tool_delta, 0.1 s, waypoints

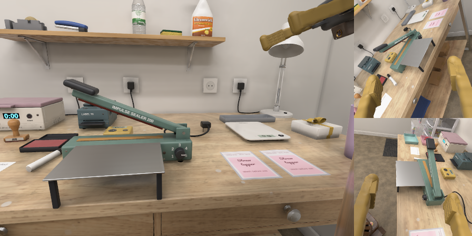R 175 -66 339, -92 39 6, 10 8 99, 100. L -305 -35 62, 57 34 75, 68 32 -66, 100. Head -52 13. Camera 1114, 0 24 97, 100 -1 0

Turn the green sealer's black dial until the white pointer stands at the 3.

R500499501
